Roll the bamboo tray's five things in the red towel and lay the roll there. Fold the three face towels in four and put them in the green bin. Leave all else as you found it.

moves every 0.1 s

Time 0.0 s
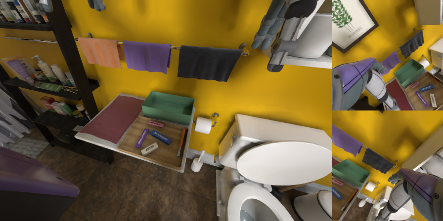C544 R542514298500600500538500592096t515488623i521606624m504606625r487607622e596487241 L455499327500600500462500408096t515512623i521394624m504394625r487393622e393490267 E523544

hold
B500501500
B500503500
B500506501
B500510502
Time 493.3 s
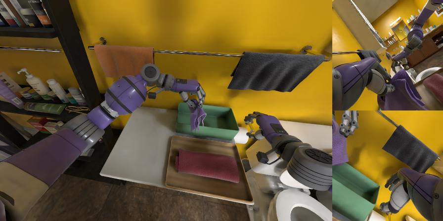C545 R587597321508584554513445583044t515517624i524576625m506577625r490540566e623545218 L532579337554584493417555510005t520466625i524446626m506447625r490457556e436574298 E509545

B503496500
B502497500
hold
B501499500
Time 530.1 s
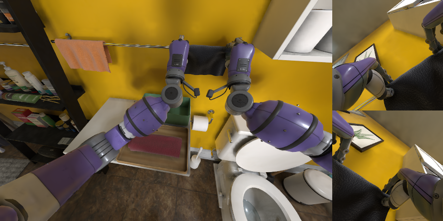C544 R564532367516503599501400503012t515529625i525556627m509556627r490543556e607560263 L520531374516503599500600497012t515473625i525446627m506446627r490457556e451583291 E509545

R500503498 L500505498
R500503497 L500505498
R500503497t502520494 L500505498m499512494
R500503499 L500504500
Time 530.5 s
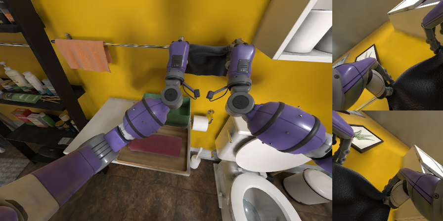C544 R563532365516503599501400503002t515536623i524552626m508554627r490543556e608560263 L520531372516503599500600497003t514468624i525450626m506449625r490457556e451583291 E509545

R501503501t502514496 L500504502
R500502500 L500502500
R500502499i497490496m497487494 L499502499
R500502498 L499502499
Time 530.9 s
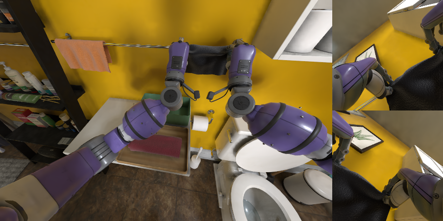C544 R563532365516503599501400503002t514536623i524552626m508554627r490543556e608560262 L520532371516503599499600497003t514468624i525451625m506449626r490457556e450584290 E509545

R500502497t502514495i497489496 L499501497
R500501495 L499500495
R499499493t503515495 L499500493
R498498492m498489494 L499499492
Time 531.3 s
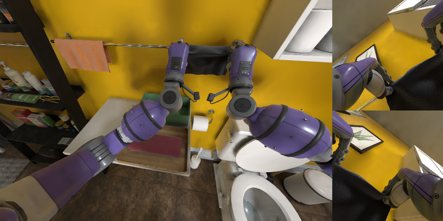C544 R563532362516504599501400504001t514535623i523550626m507552626r490543556e609560260 L519532369516504599499600496003t514468624i525451625m506449626r490457556e449585289 E509545

R499499491 L499499491
R499499492t503516495 L499499492
R499499495 L499500494
R499499498m499489494
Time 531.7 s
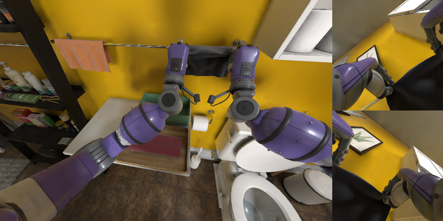C544 R562532359516504599501400504001t514535624i523550626m507552626r490543556e610560259 L519532366516504599499600496003t514468624i525451625m506449626r490457556e449586287 E509545

R500500499i498490496 L500500499
hold
Rm497488494
hold
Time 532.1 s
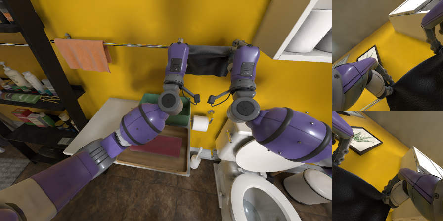C544 R563532359516504599501400504001t514535624i524550626m508552627r490543556e610560259 L519532366516504599499600496003t514468624i525451625m506449626r490457556e449586287 E509545

hold
hold
Rt504517495
hold
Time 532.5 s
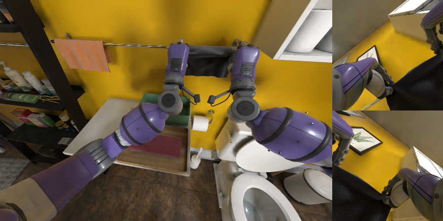C544 R563532359516504599501400504000t513535624i524549625m505551627r490543556e610560259 L519532366516504599499600496003t514468624i525451625m506449626r490457556e449586287 E509545

hold
hold
Rt504517494
hold
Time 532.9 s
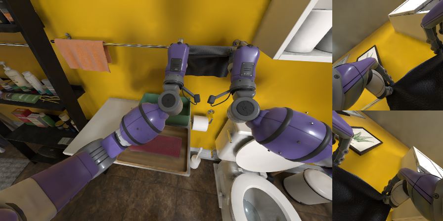C544 R562532359516504599501400504000t513535624i524549625m505551627r490543556e610560259 L519532366516504599499600496003t514468624i525451625m506449626r490457556e449586287 E509545

hold
R500500499i497491496 L500500499t503483495i496511496m499510495
R500499497499500500500t504518494m500487493 L499499497499500500500
R499498494497500500500 L499498494497500500500t503482494m500511494e497499501
R498496490496500500500 L498496491496500501500t503481494
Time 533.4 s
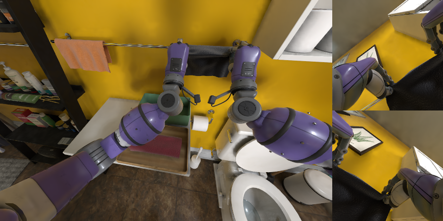C545 R562532358516506599501400506000t513535624i525548625m505551627r490543556e610560258 L519532364516506599499600494003t514469624i525451625m506449626r490457556e448586287 E509545

R498495487495500501500e507491495 L498495488495500501500m500511494
R498495486494500501500 L498495486494500501500m497511495
R498494486494500501500 L498495485494500501500t502480494
R497495485493500501500 L497495485493500501500
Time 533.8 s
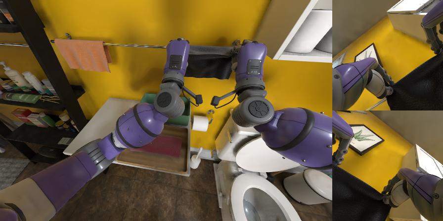C544 R561530352516514598502401514000t513535624i525548625m505551627r490543556e613557256 L518530359516514598498599487003t514469624i525452625m506450626r490457556e448586287 E509545

R497496485492500501500 L496496485492500501500m499511494
R496499485491500501500 L496498485492500502500
R495501486491500502500 L495501486491500502500m498511494
R494504486490500502500 L493504486490500501500t502479493
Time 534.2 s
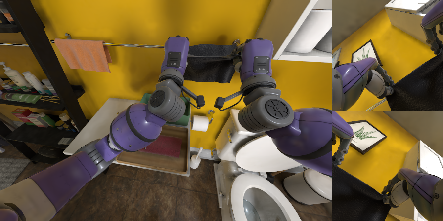C544 R560530346515526595504403526000t513535624i525548625m505551627r490543556e615554254 L516530353516526595496597475003t514470624i525452625m507451626r490457556e448586287 E509545

R494507487489500502500 L492507487489500502500
R493510489489500501500 L491510489489500502500i496510496m500511494e497500500
R491514492490500501500e498498505 L490514492490499502500e494501499
R489517495491500502500e496501507 L489517495491499501500
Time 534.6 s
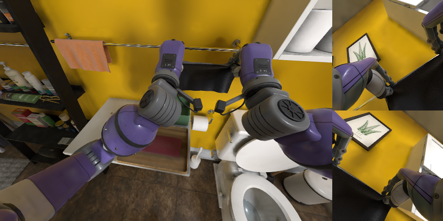C544 R556534341514540590506409540000t513535624i525548625m505551627r490543556e615553255 L512534348515540590493592461002t513470625i525453625m502452625r490457556e446587286 E509545

R488521498492500502500e493505508 L488521498491500501500
R487524500492500501500 L486524500492500501500
R487525501492500501500 L486525501492500501500
R487526501492500501500t504519493 L486526501492500502500
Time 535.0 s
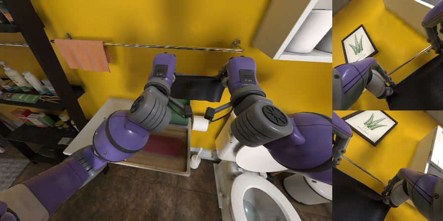C544 R551544340513551585508414550000t513535624i525548625m505550627r490543556e612556258 L507544347514551585492586450002t513471625i525454624m502452625r490457556e440589282 E509545

R488526501492500501500 L487525502493500502500
R487526501493500501500e490509508 L486526502493500501500
R487526501494500501500 L486526501493499501500e482502489
R488526501494500501500 L487526501494499501500t504477493
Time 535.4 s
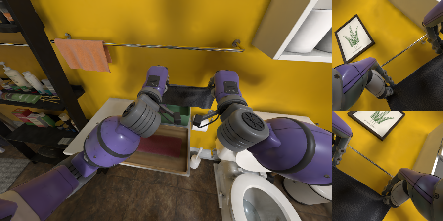C544 R546554340512559580509419558000t513535624i525548625m505550627r490543556e608561261 L502554347513559580491581442002t513471625i525454624m502452625r490457556e433591277 E509545

R489527501494500501500 L488527501495500501500
R489527501495500501500 L488528501495500501500
R489527500496500501500 L488528500495500501500
R489527500496500500500e491511503 L488527500496500501500
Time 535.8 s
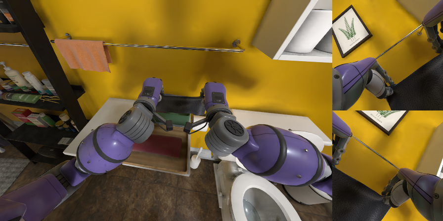C544 R541567340512565575510424564000t513535624i525548625m505550626r490543556e603567262 L496567347512565575490576435002t513471625i525454624m502453625r490457556e427592271 E509545

R489527500496500500500e491510503 L488527500496500500500e483500486
R489526500496500501500i496492497e491510502 L488526501496500500500
R491523500496500501500 L490523501497500501500
R493519500497500500500 L492519500497500501500
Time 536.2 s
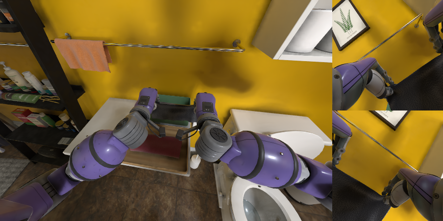C544 R536578340511569571511428569000t512534624i523548625m505550626r490543556e600571263 L492578347511569571489572432002t513471625i525454624m502453625r490457556e421592265 E509545

R495513500498500500500i497491496 L494513500
R497509500 L496508500
L498504500
hold
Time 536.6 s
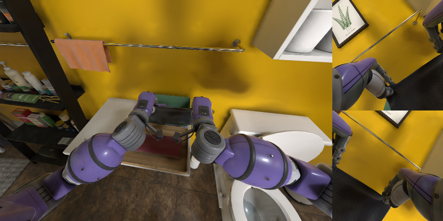C544 R535582340511571570511429570000t512534624i522548625m505550626r490543556e598573263 L490582347511570570489571431002t513471625i525454624m502453625r490457556e419592263 E509545

hold
hold
hold
hold
